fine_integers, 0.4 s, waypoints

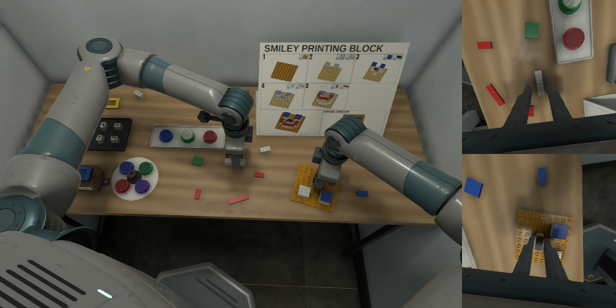R 602 -117 40, 0 0 -100, -96 -27 0, 22. L 529 128 50, 0 0 -100, 87 49 0, 34. Base. Camera 174 -113 878, 38 28 -88, 55 -83 -3
60235,-11749,3971,-24967,19002,5,2176,52875,12769,4973,-15889,-27101,-12,3445,0,0,0

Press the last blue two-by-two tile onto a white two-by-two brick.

63929,-12857,7094,-24373,19774,21,2176,52882,12795,4970,-15888,-27103,-19,3445,-3,0,-1
